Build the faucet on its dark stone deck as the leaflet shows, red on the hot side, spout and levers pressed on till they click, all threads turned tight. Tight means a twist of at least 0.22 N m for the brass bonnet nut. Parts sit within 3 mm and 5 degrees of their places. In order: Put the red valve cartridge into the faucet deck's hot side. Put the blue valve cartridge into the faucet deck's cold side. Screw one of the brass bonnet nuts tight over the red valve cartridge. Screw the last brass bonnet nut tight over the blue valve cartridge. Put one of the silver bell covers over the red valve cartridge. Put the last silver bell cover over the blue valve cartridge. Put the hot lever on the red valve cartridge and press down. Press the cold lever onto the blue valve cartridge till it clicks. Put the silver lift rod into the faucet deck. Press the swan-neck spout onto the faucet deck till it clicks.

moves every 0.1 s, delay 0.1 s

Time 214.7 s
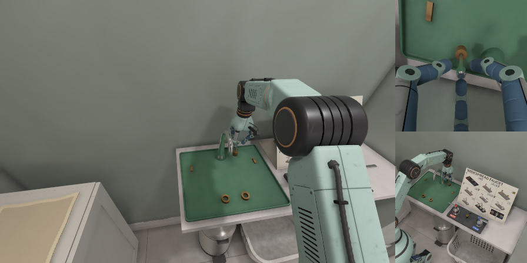C539 R550627389500600500400500508030t500477647i520511646m480512647e552541305

Rt500505500i496498500
Rt500505500i496497500m505497500
Rt500505500i496497500m505497500
Rt500505500i496497500m505497500
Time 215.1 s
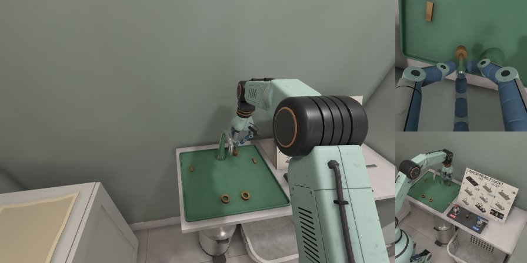C539 R550627389500600500400500508018t500484647i515509647m486508647e552541305

Rt500505500i496498500m505497500
Rt500505500i495498500m505497500
Rt500503498i496498498m505497497
Rt500506496i491495494m510494493
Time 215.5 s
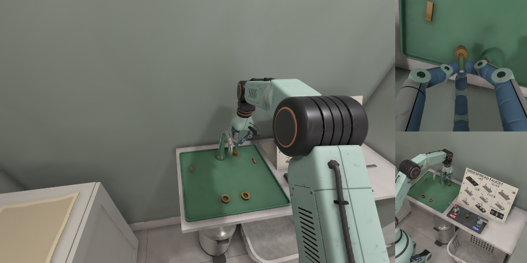C539 R550627389500600500400500508011t500487648i513507648m489507648e552541305

Rt500510494i486492491m515491490
Rm514492491
R500495500
R500486500
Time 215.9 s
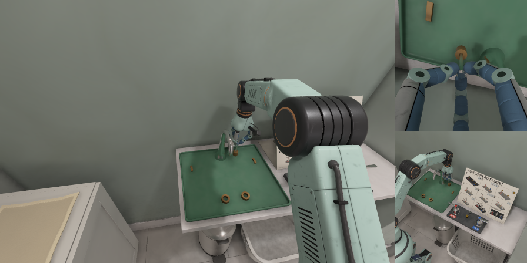C539 R550627389500600500400500508009t500488646i512506646m490506647e552541305

R501479499
R502476499
R509476495
R521476487500501500500
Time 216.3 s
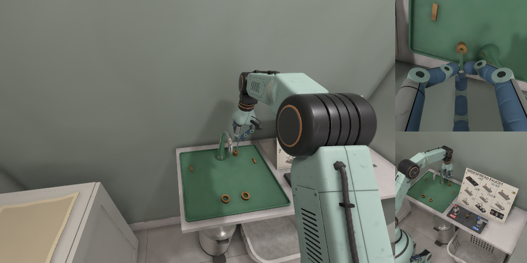C539 R551618389500600500400500507009t500488646i512506646m490506646e552539303

R532476480500502500500
R539477475499502500500
R542479474499502500500
R542481474500503500500
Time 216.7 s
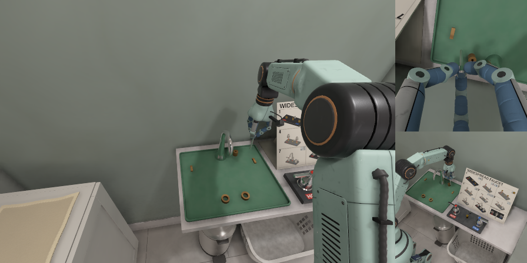C539 R565608380500600500401500510009t500488646i512506646m490506646e556531295

R543482474
R545484475499502499500
R547487478499503499500
R549491480
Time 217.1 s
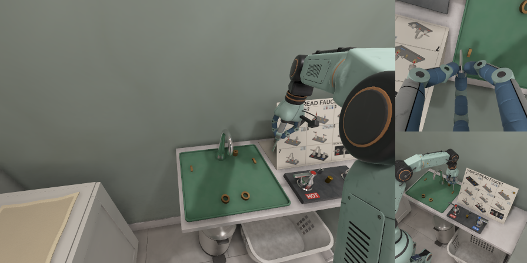C539 R584600369500600500401500514009t500488646i512506646m490506646e562524286

R551494482500502500500
R551499485500503500500
R552505489499503499500
R552509493499502499500
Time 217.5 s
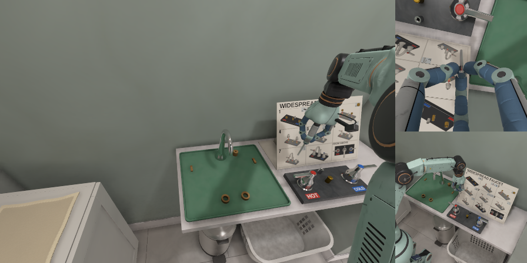C539 R607599361499600500402499518009t500488646i512506646m490506646e568523283

R551513496500502499500
R550516497500502499500
R541519497500502499500
R528520498
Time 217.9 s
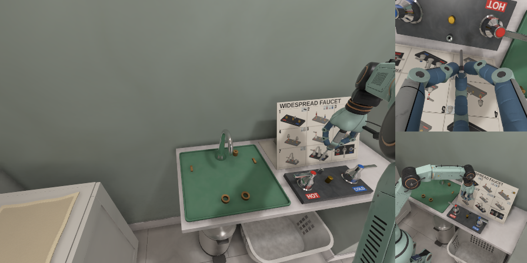C539 R629605359500600500402500521009t500488646i512506646m490506646e579529288

R514515500
R505507500
hold
hold
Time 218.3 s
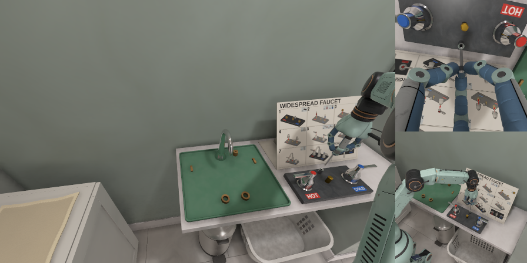C539 R635610359500600500402500521009t500488646i512506646m490506646e584532290

hold
R500505500
R500509500
R500511500
R500511500
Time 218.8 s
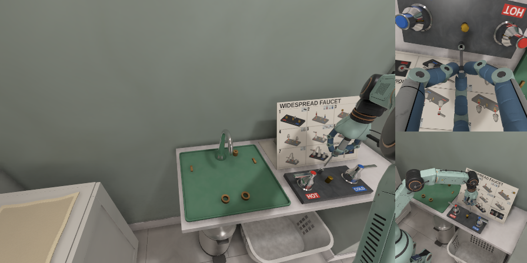C539 R634612359500600500402500521009t500488646i512506646m490506646e584532290

R499509500
R500506500
R500505500
R500506500
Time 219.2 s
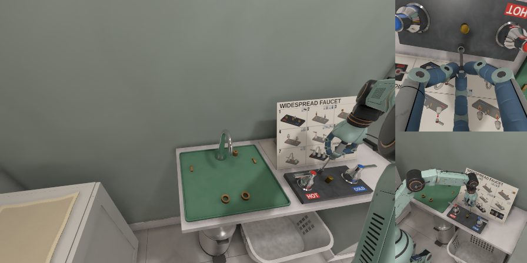C539 R634616359500600500402500521009t500488646i512506646m490506646e584533291

R500507500
R500508501
R500509501
R500509500
